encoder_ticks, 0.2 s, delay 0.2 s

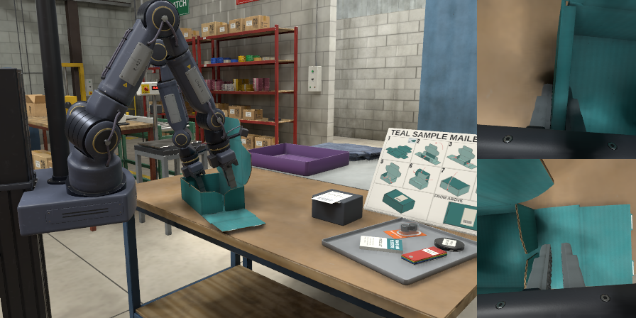R joints -26 36 -23 118 -9 10 12, 465 -140 120, 32 12 -94, 4 -99 -11, 11. L joints -27 55 -28 118 -10 -4 22, 452 149 24, 31 -1 -95, 3 -100 2, 9. Torso joints 564. Base. Camera 21 -1326 443, 36 91 -19, 93 -37 -2
1755,2462,1785,3395,1948,2166,2190,11,1736,2676,1724,3394,1934,1997,2298,9,564,0,0,2048

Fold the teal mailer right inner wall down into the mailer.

2162,2453,1992,3281,2113,2375,1804,6,1834,2639,1794,3402,1896,1980,2278,0,564,0,0,2048
